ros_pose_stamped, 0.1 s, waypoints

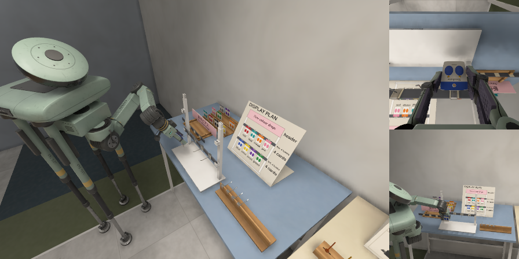R 596 171 124, 35 43 -84, -77 64 0, 51. Base. Camera 975 -492 747, -32 73 -60, 93 36 -7
pose: {position: {x: 0.5958, y: 0.1709, z: 0.1240}, orientation: {x: -0.408, y: 0.867, z: 0.123, w: 0.259}}
gripper: {position: 0.0510}
base: {forward: 0.0000, left: 0.0000, turn_left: 0.000}

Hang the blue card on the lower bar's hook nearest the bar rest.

pose: {position: {x: 0.5973, y: 0.1724, z: 0.1216}, orientation: {x: -0.408, y: 0.867, z: 0.123, w: 0.259}}
gripper: {position: 0.0454}
base: {forward: -0.0001, left: -0.0001, turn_left: 0.000}
